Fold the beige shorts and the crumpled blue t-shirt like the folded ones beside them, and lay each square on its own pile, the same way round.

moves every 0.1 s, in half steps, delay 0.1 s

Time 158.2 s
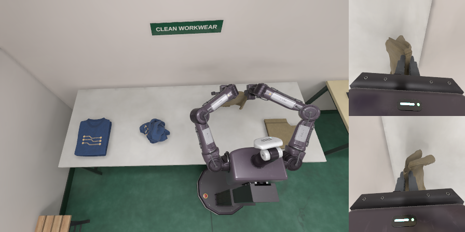C564 R627813450500589545501545411008e680741367 L576812450500589545499455589010e524741366

R499496544516500500500 L499498541513500500500
R497498537513500500500 L500498537511500499500
R501498530510500501500 L500498531510498501500
R502498523508498499500 L499498523508498499500
R501498517507500501500 L500498513506500500500
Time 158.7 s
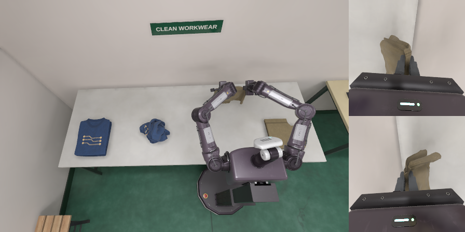C564 R626813462500584555501555416008e677744370 L576813462499584555499445584009e527744369

R499498507504500501500 L499498504
hold
L500498497502500501500
hold
R501498496
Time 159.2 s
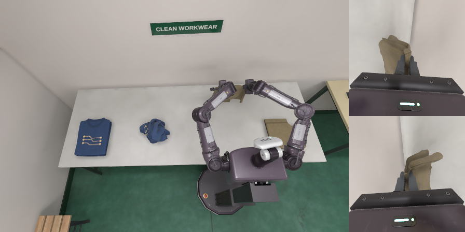C564 R626813465499582557501557418008e677745370 L576813464499582557499443582009e527745369

hold
hold
L500496494
R500496494
hold
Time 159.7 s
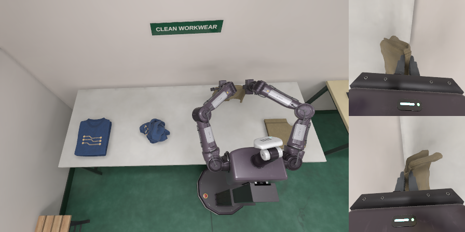C564 R627813465499582557501557418008e677745370 L576813464499582557499443582009e527745369

hold
hold
hold
hold
hold
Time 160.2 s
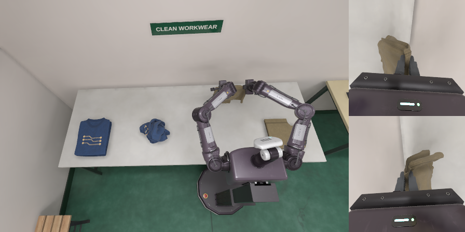C564 R627813465499582557501557418008e677745370 L576812464499582557499443582009e527745369

hold
hold
hold
hold
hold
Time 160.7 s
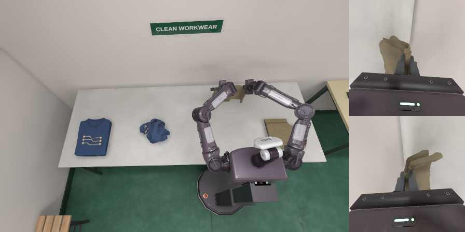C564 R626813465499582557501557418008e677745370 L576813464499582557499443582009e527745369

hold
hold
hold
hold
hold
